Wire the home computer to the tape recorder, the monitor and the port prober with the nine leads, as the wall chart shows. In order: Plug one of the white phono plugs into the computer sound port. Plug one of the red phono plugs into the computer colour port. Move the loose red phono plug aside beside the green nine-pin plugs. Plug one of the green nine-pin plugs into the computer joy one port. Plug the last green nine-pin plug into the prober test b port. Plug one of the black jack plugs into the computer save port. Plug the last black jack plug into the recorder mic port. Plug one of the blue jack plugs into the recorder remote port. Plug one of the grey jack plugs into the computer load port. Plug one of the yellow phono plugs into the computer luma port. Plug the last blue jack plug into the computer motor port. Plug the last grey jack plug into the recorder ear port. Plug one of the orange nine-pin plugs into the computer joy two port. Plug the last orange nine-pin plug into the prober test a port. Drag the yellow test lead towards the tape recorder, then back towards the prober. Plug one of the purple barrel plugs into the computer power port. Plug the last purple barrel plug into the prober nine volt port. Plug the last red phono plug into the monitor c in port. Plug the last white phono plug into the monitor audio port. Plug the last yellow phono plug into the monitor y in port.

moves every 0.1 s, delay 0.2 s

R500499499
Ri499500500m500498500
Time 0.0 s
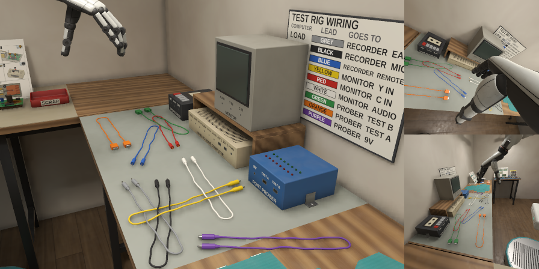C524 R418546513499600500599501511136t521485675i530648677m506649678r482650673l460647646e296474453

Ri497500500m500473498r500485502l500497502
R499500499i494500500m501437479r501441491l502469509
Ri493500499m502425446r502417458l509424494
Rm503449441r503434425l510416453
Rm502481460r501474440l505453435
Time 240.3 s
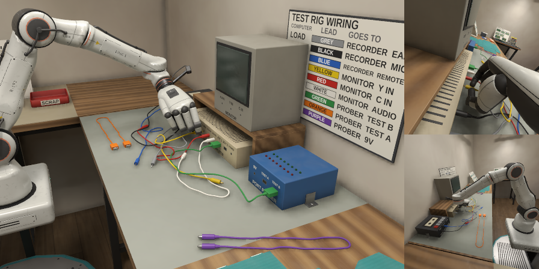C524 R495622526537593491529480407000t523553655i526578656m509564589r485562579l468560572e380529505

R503499501t503515493i503484490
Rt503517492i503482489
Rt503519490i500480486
Rt506521489i498478485
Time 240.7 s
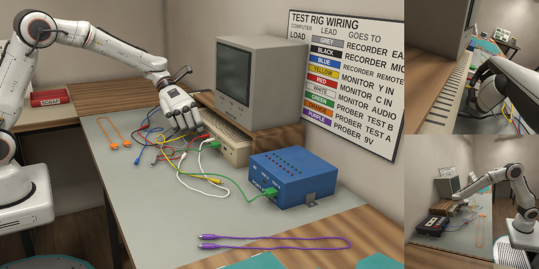C524 R495622526537593491529480406000t523554655i533578657m509564589r485561579l468560572e381529505

Rt508523487i502476482
Rt507520490i503479485m500501499r500500499
Rt507515493i504482489m500501498r500501498l500500499
Rt506511495i503486491
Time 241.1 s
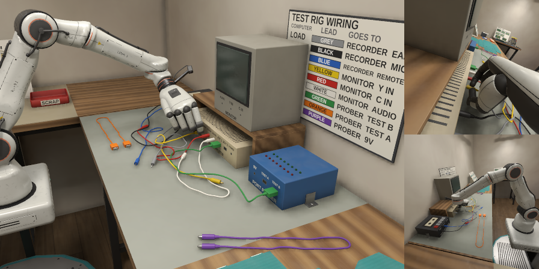C524 R496622527537593491529480407000t521554654i526578657m509564589r485561580l468560572e381530505

R501499499500499500500t506513494i503485490m499500500r500500499l501500500
R503500500500498499500m500500501
R505499502t505516492i500481487r500500501l501500501
R505499504t506520490i498479485r500500501
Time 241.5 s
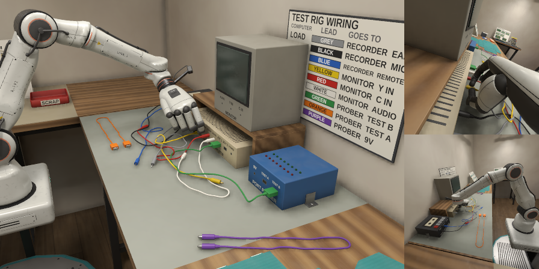C524 R496623526537593491530479407000t522554655i532578657m509565587r486562578l468560571e381529505

R505499504t507523487i500477483m500499501
R506498503t509526486i505474481
R508498503t510528484i506471478
R509498503t510530483i507470477
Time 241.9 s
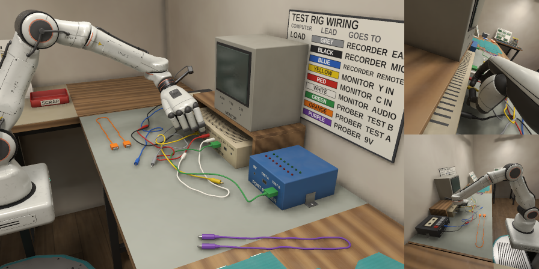C524 R497623527537592492531479407000t520554654i526578657m509564589r486562579l468560572e382530506

R507499503t511529483
R505499502t509530481i506471479
hold
hold
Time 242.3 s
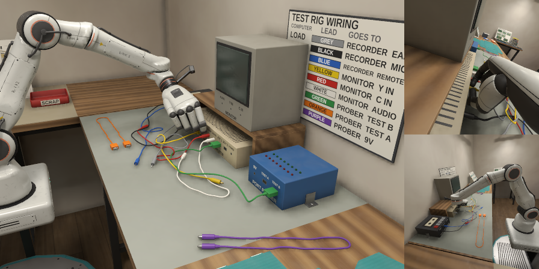C524 R498622527537592492530479407000t520554654i526578657m509564589r486562579l468560572e383531506

hold
R502499500t505516492i503484491
R500499499t500499500i500499500
Ri498501500
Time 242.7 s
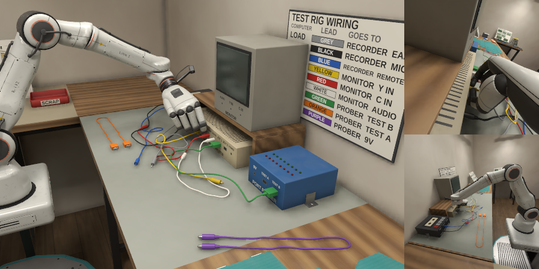C524 R498622527537592492530479407000t519555654i527578657m509564589r486562579l468560572e383531506

R500500500t500498500i497502500
R496501497501498501500t500498500i499502500
R491501495503496501500t500497500i499503500
R489500494504495501500t500496500i499503500
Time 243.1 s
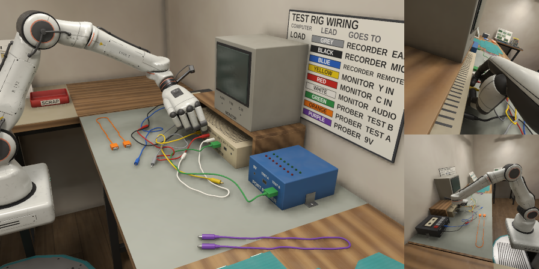C524 R498622527538592492531479407000t520553654i527580657m509564589r486562579l468560572e382530505

R489499494504495501500i499503499
R490500494504496502500t500501500
R491500494504496502500m500500501r500500501l500500501
R494499496t502501500m500499507r500500504l500499502
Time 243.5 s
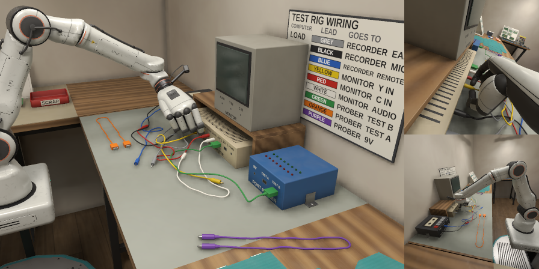C524 R494623526537593499537484409003t520549654i526584657m509564589r486562579l468560572e377527501

Rt503499500m500497510r500497508l501497507
Rt504499500m500498510r500498505l502495506
Rt503499501m499500508r500497507l501498506
Ri500499500r500497505l500501504
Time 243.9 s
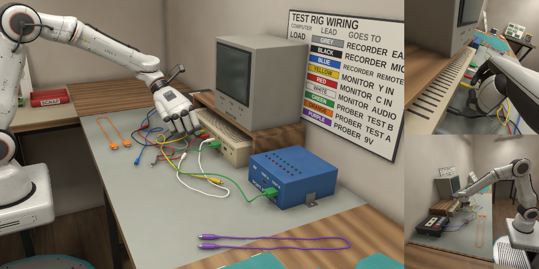C524 R492623525535594503541488409002t522550654i525585657m509561598r486560586l469557577e374525498

Rm500500503r500498505l500501504
Rt500503500i500497500m500500503r500500504l501500504
Rt500505500i500495500
Ri500495500m500501501
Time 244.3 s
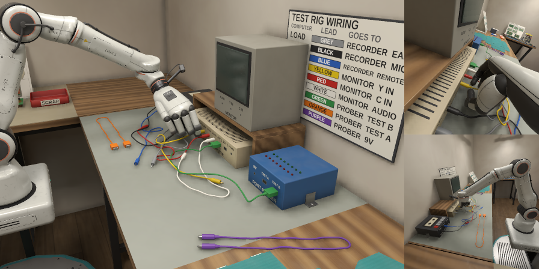C524 R492623525535594503541488409002t524549655i525584657m509561604r486557592l469556583e374525498

Rt500504500i501495500
Rt500503500i501494500
Rt500504500i501494500
Rt500500499i500499499
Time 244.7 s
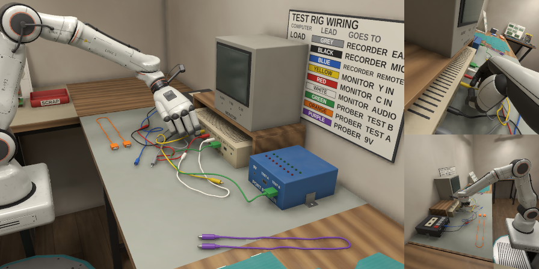C524 R492623525535594503541488409000t524555655i526579657m509562605r486557594l470556585e374525498

R501499500t501508496i501491495m500500498r500500498l500500498
R503499501t502516491i503484490m500499495r500500496l501500496
R504498502t503521489i504480488r500500496
R506498503t503517491i503483490m500500495r500500496l501501496
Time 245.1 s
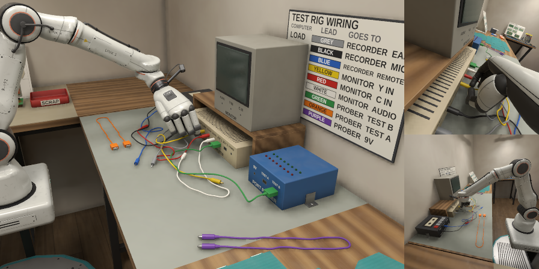C524 R492623525535594503540488409000t524556655i526576657m509562604r486557593l469556584e374525498

R507498504500499499500i503484491m500500495r500500496l501501496
R509497505m500500496r500500496
R511497506t503517491i502483490m500500496r500501496l500501497
R512497507t504518490m500501496r500501496l500501497
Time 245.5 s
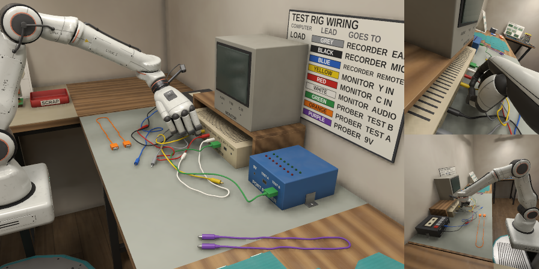C524 R492623525535594503540488409000t524557655i527576657m509561597r486557587l470557578e375525499

R513497507i503482489l500501497
Rt505519490m500501497r499501497
hold
Rt505520489i504481488m500502498r499502498l500501498
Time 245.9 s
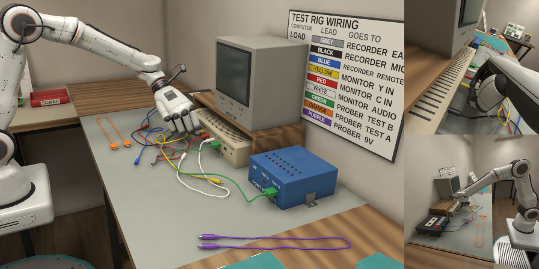C524 R492623525535594503540488409000t523557654i527576657m509562591r486558582l470558574e375525499

hold
hold
R509498505m500500499r500501499
R505498502t504513492i503487492m500499502r500500502l501499502
R501498500t503502497i501499497m500500506r501496505l500499505
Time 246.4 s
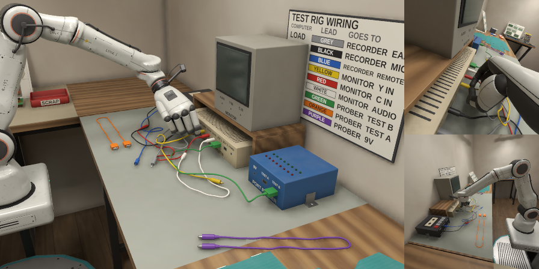C524 R493623525535593503540488409000t523557654i526576656m509564590r486560580l469559572e375525499

R498498499t502493500i499507500m500496511r500498507l501497509
R498499499t501492500i498508500m500498511r500499506l501498506
R498500499t500492501i498507501m499500509r500500504l500499503
Rt499497501i499503501m500500503r500500503l500500503
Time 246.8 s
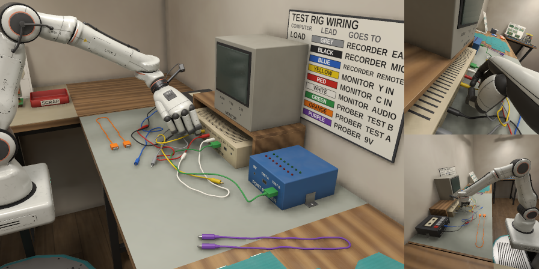C524 R492622525536593504541488410000t525552654i526582656m509561601r486557588l470556581e373524498

Rm500501502r500500503
Rt500501500i500499500r500500503
Rr500500503l501499501
R499498499l501499501
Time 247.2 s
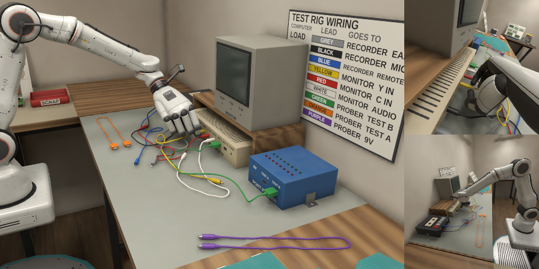C524 R492623525535593503541488410003t524549655i525585657m509562605r486557592l469556584e373524498

R496491499
R492483498500501500500
R487480496501508500500
R483482494502517500500
R480486492502524500500
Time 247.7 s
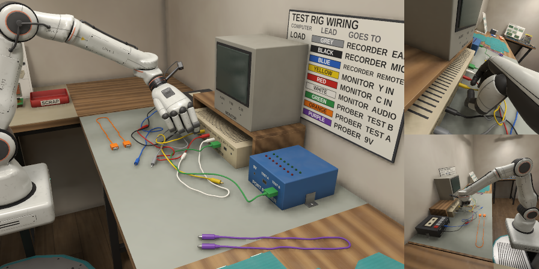C524 R490618524536593503539488409003t524549654i525585657m509562605r486557594l470555584e370523497

R478491491501528500500
R478495490502531500500
R478497489502532500500
R478499488502532500500
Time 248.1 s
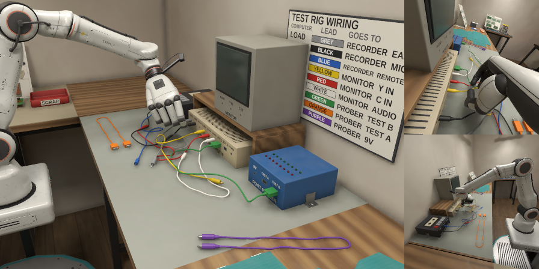C524 R481612520536593492504491401003t524549654i525585657m509562605r486557594l470555584e374525500

R478500488502532500500
R478501488502532500500
R478501488502532500500
R479502488502531500500
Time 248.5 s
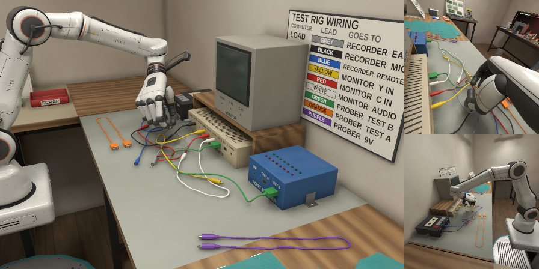C524 R471612515530593480458494409003t524549654i525585657m509562605r486557594l470555584e380528503

R479503488502531500500
R479503487502532500500
R479504486502532500500
R479506486502531500500
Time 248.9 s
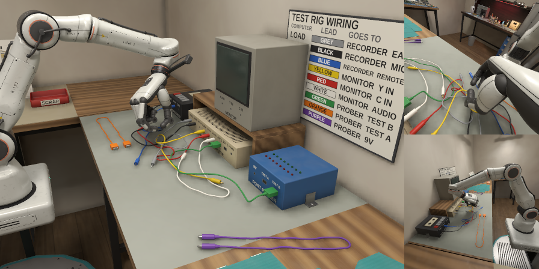C524 R461613511520594471422498438003t524549654i525585657m509562605r486557594l470555584e385531502

R480507486503531500500
R482508487503529500500
R485509487502527500500
R490511489502520500500
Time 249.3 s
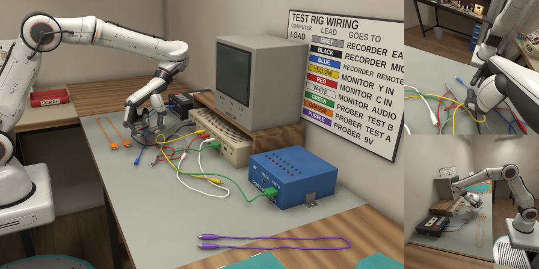C524 R452615505507595468402500479003t524549654i525585657m509562605r486557594l470555584e388530497

R494511491502513500500
R496512493501507500500
R498511495
R499506497
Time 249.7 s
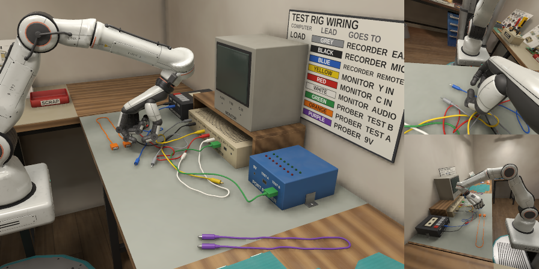C524 R448620501498595469400500506003t524549654i525585657m509562605r486557594l470555584e389530493

hold
R500499499
hold
hold
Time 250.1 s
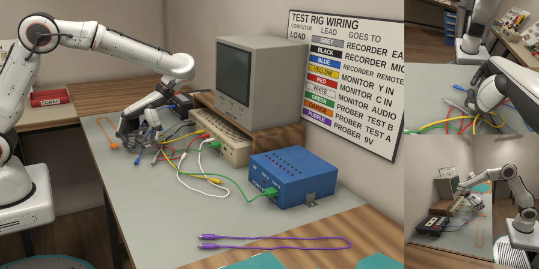C524 R448623500498595469400500507003t524549654i525585657m509562605r486557594l470555584e389531493

hold
R499503495
R499507490
R499509488
R500510488
R499510491
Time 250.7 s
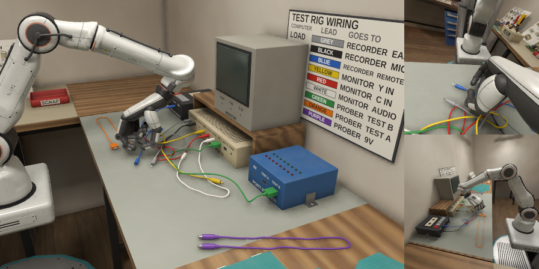C524 R448625498498595469400500506003t524549654i525585657m509562605r486557594l470555584e389531492

R499509494
R499507497
R499506498
hold
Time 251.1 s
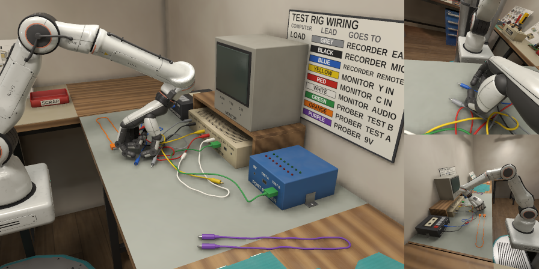C524 R448629494498595469400500507003t524549654i525585657m509562605r486557594l470555584e390531491

hold
hold
R500501499
Rt500500501
